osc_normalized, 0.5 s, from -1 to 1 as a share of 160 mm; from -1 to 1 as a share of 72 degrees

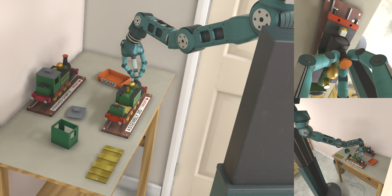R 551 287 138, -15 -23 -96, -52 -81 27, 17, tips 0 -15 152, 15 9 153, -15 9 152. Base. Camera -1016 560 1013, 83 -18 -52, -13 -98 12

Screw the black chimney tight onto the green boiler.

[-0.017, -0.009, 0.007, -0.008, -0.002, 0.813, 0.60, 0.000, -0.047, -0.003, 0.024, 0.012, -0.003, -0.020, 0.008, 0.000, 0.000, 0.000, 0.000]
